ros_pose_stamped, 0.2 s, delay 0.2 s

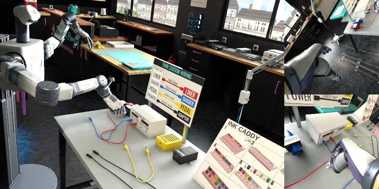R 643 -124 58, 6 24 -97, 91 -41 -4, 10, tips 17 29 106, 18 65 108, 6 43 74, -10 40 65, -22 40 59. L 300 360 322, 0 0 -100, -100 0 0, 96, tips 15 12 123, 21 -106 124, 4 -106 125, -13 -107 122, -28 -104 102. Base. Camera 805 -1513 726, -2 94 -35, 99 6 11
right_pose: {position: {x: 0.6429, y: -0.1236, z: 0.0579}, orientation: {x: -0.834, y: -0.538, z: -0.092, w: 0.083}}
right_gripper: {position: 0.0098}
right_thumb: {thumb_x: 0.0172, thumb_y: 0.0290, thumb_z: 0.1064}
right_index: {index_x: 0.0176, index_y: 0.0647, index_z: 0.1078}
right_middle: {middle_x: 0.0065, middle_y: 0.0430, middle_z: 0.0736}
right_ring: {ring_x: -0.0100, ring_y: 0.0398, ring_z: 0.0653}
right_little: {little_x: -0.0218, little_y: 0.0397, little_z: 0.0587}
left_pose: {position: {x: 0.2998, y: 0.3598, z: 0.3221}, orientation: {x: 0.707, y: -0.707, z: 0.001, w: 0.000}}
left_gripper: {position: 0.0960}
left_thumb: {thumb_x: 0.0151, thumb_y: 0.0120, thumb_z: 0.1231}
left_index: {index_x: 0.0211, index_y: -0.1057, index_z: 0.1242}
left_middle: {middle_x: 0.0040, middle_y: -0.1062, middle_z: 0.1253}
left_ring: {ring_x: -0.0125, ring_y: -0.1069, ring_z: 0.1215}
left_little: {little_x: -0.0281, little_y: -0.1044, little_z: 0.1022}
base: {forward: 0.0000, left: 0.0000, turn_left: 0.000}

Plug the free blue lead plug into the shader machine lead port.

right_pose: {position: {x: 0.6050, y: -0.1287, z: 0.0572}, orientation: {x: -0.737, y: -0.664, z: -0.081, w: 0.095}}
right_gripper: {position: 0.0099}
right_thumb: {thumb_x: 0.0168, thumb_y: 0.0281, thumb_z: 0.1066}
right_index: {index_x: 0.0176, index_y: 0.0645, index_z: 0.1078}
right_middle: {middle_x: 0.0065, middle_y: 0.0432, middle_z: 0.0731}
right_ring: {ring_x: -0.0100, ring_y: 0.0399, ring_z: 0.0658}
right_little: {little_x: -0.0209, little_y: 0.0387, little_z: 0.0596}
left_pose: {position: {x: 0.2999, y: 0.3597, z: 0.3220}, orientation: {x: 0.707, y: -0.707, z: 0.000, w: 0.000}}
